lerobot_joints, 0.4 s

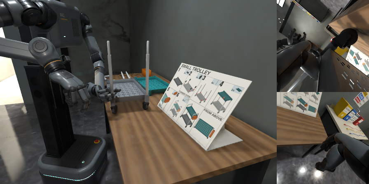R joints -43 67 10 130 30 -48 50, 396 -449 173, -1 0 -100, 97 -26 -1, 50, tips 17 13 123, 27 80 125, 6 80 125, -13 40 66. L joints 21 5 -75 61 -112 -48 42, 457 -190 128, 97 0 23, -1 100 3, 59, tips 18 -1 122, 26 -78 125, 6 -77 125, -13 -40 66. Torso joints 695. Base. Camera 707 -907 413, -17 92 -35, 98 18 0
{"right_j1.pos": -42.8, "right_j2.pos": 66.8, "right_j3.pos": 9.7, "right_j4.pos": 129.6, "right_j5.pos": 30.5, "right_j6.pos": -48.1, "right_j7.pos": 49.5, "right_grip.pos": 52, "right_thumb_x.pos": 16.5, "right_thumb_y.pos": 13.3, "right_thumb_z.pos": 123.4, "right_index_x.pos": 26.5, "right_index_y.pos": 79.6, "right_index_z.pos": 124.9, "right_middle_x.pos": 5.6, "right_middle_y.pos": 80.2, "right_middle_z.pos": 124.6, "right_ring_x.pos": -13.1, "right_ring_y.pos": 40.2, "right_ring_z.pos": 66.3, "left_j1.pos": 21.1, "left_j2.pos": 5.2, "left_j3.pos": -75.3, "left_j4.pos": 60.8, "left_j5.pos": -111.9, "left_j6.pos": -48.4, "left_j7.pos": 42.2, "left_grip.pos": 62, "left_thumb_x.pos": 18.0, "left_thumb_y.pos": -1.5, "left_thumb_z.pos": 121.6, "left_index_x.pos": 26.4, "left_index_y.pos": -77.8, "left_index_z.pos": 124.7, "left_middle_x.pos": 5.6, "left_middle_y.pos": -77.2, "left_middle_z.pos": 124.5, "left_ring_x.pos": -13.1, "left_ring_y.pos": -39.8, "left_ring_z.pos": 66.1, "t1.pos": 695.3, "forward.pos": 0.0, "left.pos": 0.0, "turn_left.pos": 0.0}

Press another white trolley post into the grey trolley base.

{"right_j1.pos": -42.8, "right_j2.pos": 66.8, "right_j3.pos": 9.7, "right_j4.pos": 129.6, "right_j5.pos": 30.5, "right_j6.pos": -48.1, "right_j7.pos": 49.5, "right_grip.pos": 52, "right_thumb_x.pos": 16.5, "right_thumb_y.pos": 12.9, "right_thumb_z.pos": 123.4, "right_index_x.pos": 26.4, "right_index_y.pos": 79.6, "right_index_z.pos": 124.9, "right_middle_x.pos": 5.6, "right_middle_y.pos": 80.1, "right_middle_z.pos": 125.0, "right_ring_x.pos": -13.4, "right_ring_y.pos": 40.8, "right_ring_z.pos": 65.6, "left_j1.pos": 19.3, "left_j2.pos": 6.9, "left_j3.pos": -75.1, "left_j4.pos": 66.8, "left_j5.pos": -110.6, "left_j6.pos": -47.0, "left_j7.pos": 37.6, "left_grip.pos": 48, "left_thumb_x.pos": 17.3, "left_thumb_y.pos": -15.5, "left_thumb_z.pos": 123.9, "left_index_x.pos": 26.8, "left_index_y.pos": -77.8, "left_index_z.pos": 124.7, "left_middle_x.pos": 5.6, "left_middle_y.pos": -77.2, "left_middle_z.pos": 124.4, "left_ring_x.pos": -13.3, "left_ring_y.pos": -40.0, "left_ring_z.pos": 65.9, "t1.pos": 695.3, "forward.pos": 0.0, "left.pos": 0.0, "turn_left.pos": 0.0}
